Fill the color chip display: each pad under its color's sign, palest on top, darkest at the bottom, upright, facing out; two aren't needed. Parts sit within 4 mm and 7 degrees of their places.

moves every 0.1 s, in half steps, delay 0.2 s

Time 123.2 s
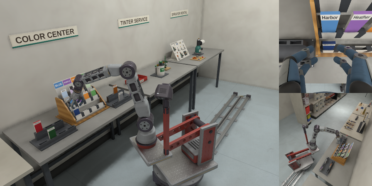C524 R363681611463589527560500580059t518463646i518538646m482533646r482467646e479608587

R464520395505500505500i500498500m500501500
R462524395505502507500
R460530395505502505500
R462528397503500506500
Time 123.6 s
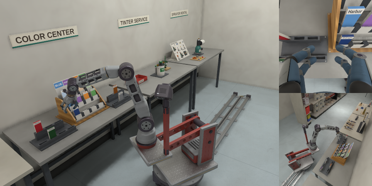C524 R357681591460587530560500580055t519465646i518536646m482535646r482465647e475610583

R462528397503500506500
R462526397503500506500
R464528407
R468528420500500502500
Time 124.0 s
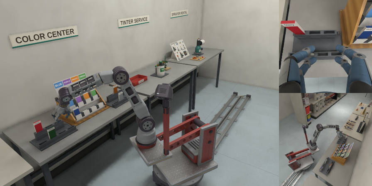C524 R348688566457584534561500579055t519465646i518535646m482535647r482465647e462615572

R474526446500500502500
R482524469
R490514488
R495506495
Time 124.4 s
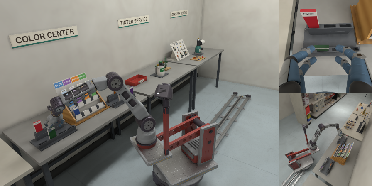C524 R342693552456583534561500579054t519465646i518535646m482535647r482465647e455620566

R498502498
hold
hold
hold
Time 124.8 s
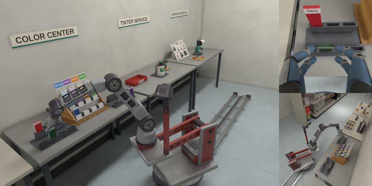C524 R341695550456583534561500579054t519465646i518535646m482535647r482465647e453621565

hold
R496510503
R493522505
R491528508
R491526508498500500500
R493520505
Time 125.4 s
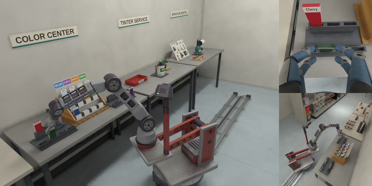C524 R340698551456583534561500579054t519465646i518535646m482535647r482465647e452622565

R496514503
hold
hold
R500500500
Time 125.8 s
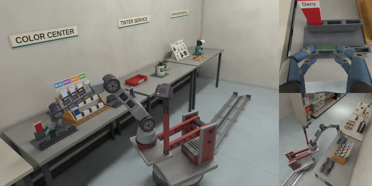C524 R339701552456583533561501579054t519465646i518535646m482535647r482465647e450623565

hold
Rt500501500i500498500m500498500r500502500
Rt500505500i500495500m500495500r500505500
R500500500500500498500t500508500i500492500m500492500r500508500
Rt500510500i500490500m500489500r500511500
Rt500499500i500501500m500488500r500512500
Rt500506499i500490498m500493498r500507498
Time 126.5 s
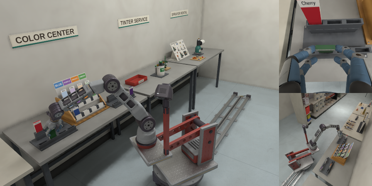C524 R338702552456584533561501579047t519469647i518532647m482529647r482471647e450623565

Rt500519494i500471490m500479491r500521491
R500500500500500498500t500531487i500457480m500467481r500533481
R500496500t500534485i500454477m500468481r500532481
R500480500t499536485i500451476m500478488r500522488
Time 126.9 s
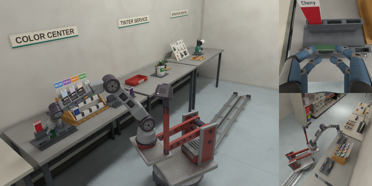C524 R338702552456584533561501579045t519470647i518531647m482516644r482484644e450623565

R501460504
R507442517
R518436535r500522487
R531446562498500500500
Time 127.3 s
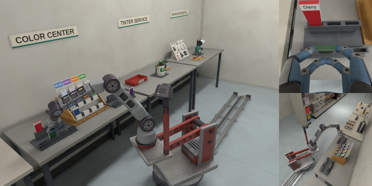C524 R339696552457584533561500579043t518472646i518531646m482505639r482495640e452621566

R541468584498500498500
R547482595497500496500
R548490599497500494500
R548494599497500494500
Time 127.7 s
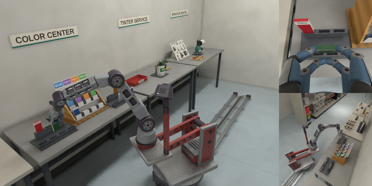C524 R346687567457585532561501579043t518472646i518531646m482505640r482495640e463614575

R548496599497500494500
R547494597497502494500
R547494597497502492500
R547496597495500493500
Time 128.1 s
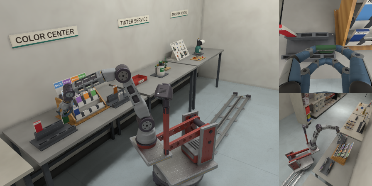C524 R356685588461587530561501579043t518472646i518531646m482505640r482495640e474610583

R548496599495500493500
R548494599495500493500
R547494597494500491500
R547494597494500491500t501534485i499451475
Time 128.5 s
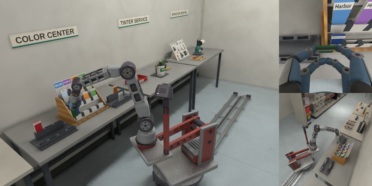C524 R366684609465590526561501579043t518472646i518531646m482505640r482495640e481608588

R548496599497500492500i499451475
R548494599497502494500i499451475
R547494597497502492500i498451475
R545494598497500492500i498451475
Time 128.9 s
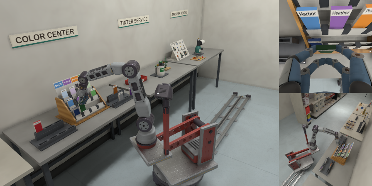C524 R377684631470593523561500579043t519472646i518531646m482505640r482495640e485607592

R546496600497500494500i498451475
R548496599497500496500i498451475
R547498595i498451475
R543504586500500498500i498451475
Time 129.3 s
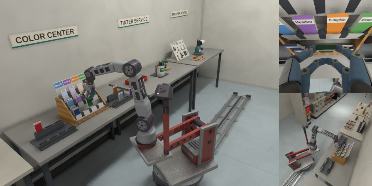C524 R385683649474594520561500579043t519472646i518531646m482505640r482495640e486607595

R539510572i498451475
R529516548i498451475
R519520525i498451475
R510516510i498451475
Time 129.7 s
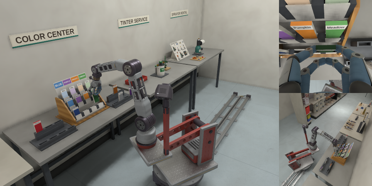C524 R396684669475595519561500579043t519472646i518531646m482505640r482495640e486608601

R505508503i498451475
Ri498451475
R500500500i498451475
Ri498451475
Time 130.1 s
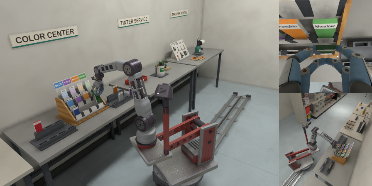C524 R398687671475595519561500579043t519472646i518531646m482505640r482495640e486608601

Ri498451475
Ri498451475
Ri498451475
Ri498451475
Ri498451475
Ri498451475
R502506500498498498500i498451475
R506514497i498451475
R506520497498498500500i498451475
R505524495i498451475
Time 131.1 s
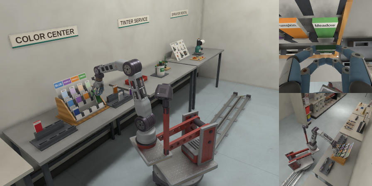C524 R398687671475595518561500580043t519472646i518531646m482505640r482495640e486608601

R507530495i498451475
R507532495i498451475
R505530495i498451475
R505524495i498451475
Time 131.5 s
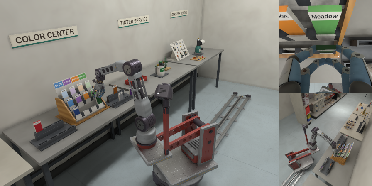C524 R400694670475595518560501580043t519472646i518531646m482505640r482495640e486608602

R503516495i498451475
R502510498i498451475
Ri498451475
Ri498451475
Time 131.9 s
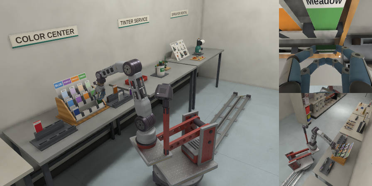C524 R400698669475595518560501580043t519472646i518531646m482505640r482495640e486608602

Ri498451475
Ri498451475
Rt500527490i499461484m500483490r500517490
R500504500500500500500t500509498i499486497m500494497r500506497
Rt500499500i500500501m500500501r500500501
R502502500500500500500m500501500r500499500
Ri500501500
R500502500502500502500t500500499m500500499r500500499
R500498500t500498500i500502499m500502500r500498500
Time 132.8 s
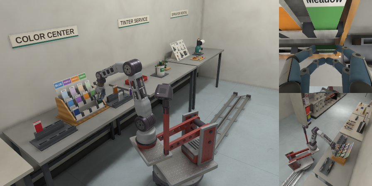C524 R400698669475595518560501580048t519470646i518533647m482507641r482493641e486608601

R504482497t500493500i500506499m500511502r500489502
R510462496t499492501i500507500m500520505r500481505
R526446500500500502500t499495500i500504500m500522505r500478505
R544442509503500504500t500499500i500501500m500517503r500483503
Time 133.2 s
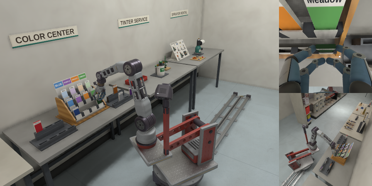C524 R401696669474595519560501580056t519465646i518537646m482513642r482487642e488608600

R558452533508500509500t500502500i500498500r500490501
R565468560511502514500i500497500m500505501r500495501
R565484580515502518500t500502500i500497500r500497501
R560496587518502521500i500497500
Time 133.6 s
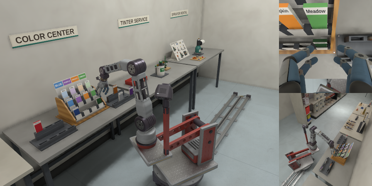C524 R411685674469592522560501580060t518463646i518539646m482533646r482468646e497606594

R554502588518502523500t500501500
R554504590521502525500
R554506592520502521500
R554506590517502517500
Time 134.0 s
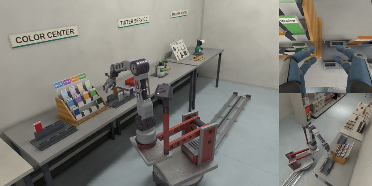C524 R421683690457584532561501579056t518464646i518536646m482535647r482466647e499606594

R546506581513500514500
R537508571508500509500
R523512551
R512514532
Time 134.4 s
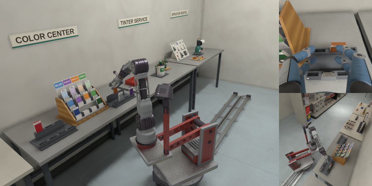C524 R432684710446573542562500579055t518465646i518535646m482535647r482466647e499606600

R505510517502500500500
R501504508
hold
hold
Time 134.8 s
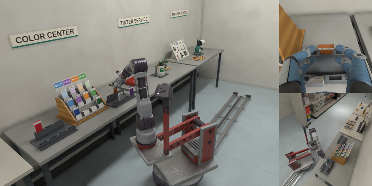C524 R436687718445572543562500579055t518465646i518535646m482535647r482466647e498608607

hold
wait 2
R496512503
R491522506
R489528508
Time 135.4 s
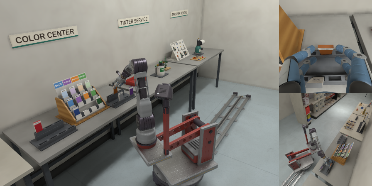C524 R436687718445572543562500579055t518465646i518535646m482535647r482466647e498608607

R491526508
R495522505
R496514503
R498506500
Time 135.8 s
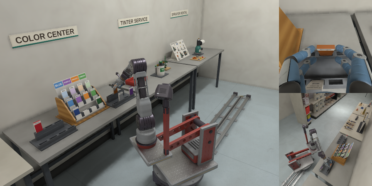C524 R434693720445572543562500579055t518465646i518535646m482535647r482466647e496609611

hold
hold
hold
Rt500503500i500497500m500496500r500504500
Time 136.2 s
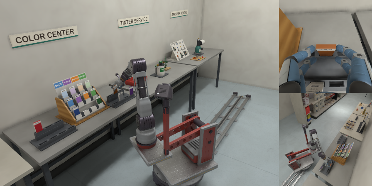C524 R433694720445572543562500579055t518465646i518535646m482535647r482466647e496609611

Rt500507500i500493500m500493500r500507500
Rt500510500i500490500m500490500r500510500
Rt500511500i500488500m500489500r500511500
Rt500501500i500498500m500495500r500505500
R500500500498500498500t500512496i500480494m500485495r500515494
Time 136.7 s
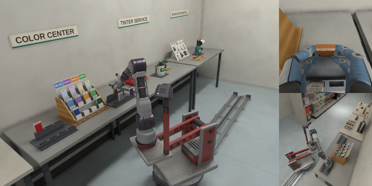C524 R433694720445572543562500579046t518471647i518532648m482525647r482475647e496609611

Rt500524490i500462484m500471485r500530485
R500496500t500534485i500452476m500462478r500538478
R500478500i500454477m500475485r500525485
R502460498t500536485i500451475m500478488r500522488
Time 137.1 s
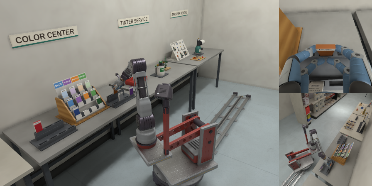C524 R434694720446573543562500579044t518471646i518531647m482506639r482495639e495609612

R506446479t500535485
R508442454500500498500
R491452426497500496500
R468470410495500495500
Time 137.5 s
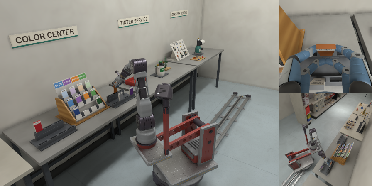C524 R434685717446573543562500579043t518472646i518531646m482505640r482495640e497608607

R451486405495500493500
R443494406495500493500
R437498407492500491500
R435498408490500490500
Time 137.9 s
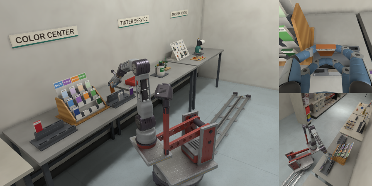C524 R426679695450576540562499579043t518472646i518531646m482505640r482496640e502606590

R436500410490500490500
R438500409490500490500
R438500409490500490500
R436498410492498491500
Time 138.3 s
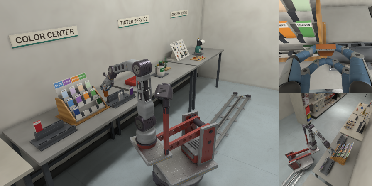C524 R412679675456583535562499579043t518472646i518531646m482505640r482496640e504605587

R430504415493498493500
R426512423493500493500
R426524450495500495500
R431532475
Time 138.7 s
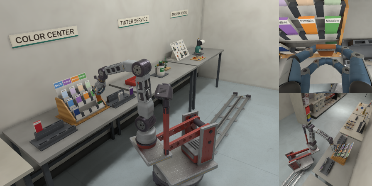C524 R397680657462587531562499579043t518472646i518531646m482505640r482496640e500606589

R449532499498500500500
R467524510498500500500
R484512511
R493506505
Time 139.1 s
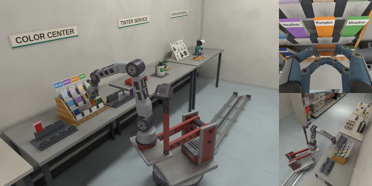C524 R386686655463588530562500579043t518472646i518531646m482505640r482496640e490607594

hold
R500502500
hold
R500500500
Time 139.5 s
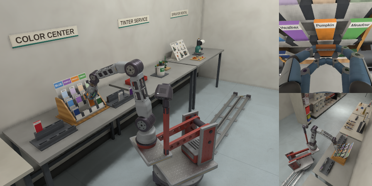C524 R385687655463588529562500579043t518472646i518531646m482505640r482496640e489607594

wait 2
R502504500498498500500
R504510497498496500500
R505518495
R505524495500498500500
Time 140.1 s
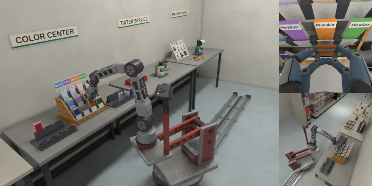C524 R385688655462588528561501579043t518472646i518531646m482505640r482496640e489607594

R507528495
R507532495
R507530495
R505526495
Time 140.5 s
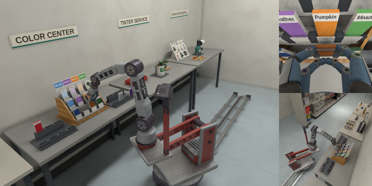C524 R386693654462588528560501580043t518472646i518531646m482505640r482496640e489607594

R504516497
R502510500
hold
hold
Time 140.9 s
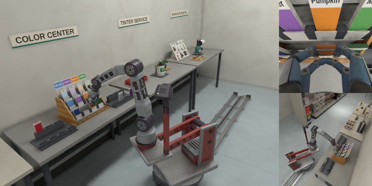C524 R388698653462588528560501580043t518472646i518531646m482505640r482496640e489607595

hold
Rt500519495i500472492m500488494r500512494
Rt500501500i500499500m500499500r500501500
R500502500500500502500t500499500i500501500m500501500r500499500
hold
Rt500500499m500500499r500500499
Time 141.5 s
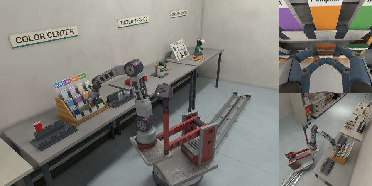C524 R388698653461588528560501580047t519470647i518533647m482507641r482494641e489607595

R500498498502500500500t500499500i500500499r500500499
R503482495t500496500i500504500m500505501r500495501
R511462494t500491500i500508500m500517504r500483504
R532446497t500493500i500507500m500522505r500478505
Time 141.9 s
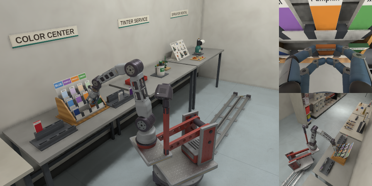C524 R388697653461588529560500580050t519468646i518534646m482509641r482492640e490607594

R556444505500500502500t500497500i500503500m500520504r500479504
R575456524t500501500i500499500m500513502r500486502
R585474546503500504500t500503500i500497500m500507501r500492501
R588490562505502503500i500497500
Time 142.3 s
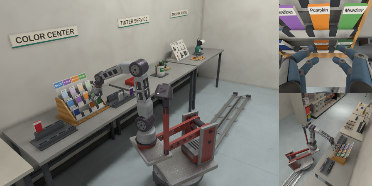C524 R399686654460587529560501580062t519462646i518540647m482531646r482469646e501606588

R585500569505502505500i500497500
R583508571505500505500i500497500
R582510573507500507500
R582510573507502507500
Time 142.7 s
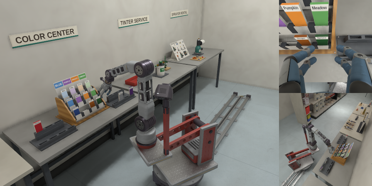C524 R415686667457585531560501580057t519464646i518537647m482534646r482466646e506605584

R582510573507502507500
R582510573507502507500
R582512573508500509500
R582510573508500509500
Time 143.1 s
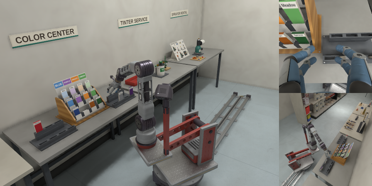C524 R434688685452580536561501579055t519464646i518535647m482534646r482466646e506606583

R582510573507502507500
R580510574507502505500
R580510574507500505500
R582510573507500505500
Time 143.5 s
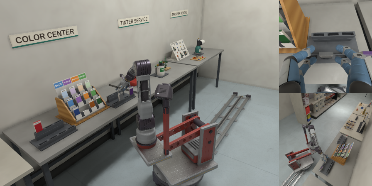C524 R450689699448575540561501579055t519464646i518535647m482534646r482466646e504605588

R579510572505502503500
R572512567502502502500
R561514559502500502500
R540516544
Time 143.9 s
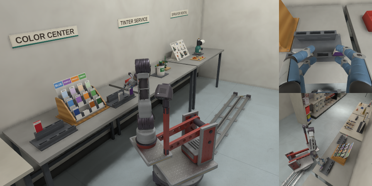C524 R469692716445572543562500579055t519464646i518535647m482534646r482465646e504607604

R521516529
R509512515
R505506507
hold
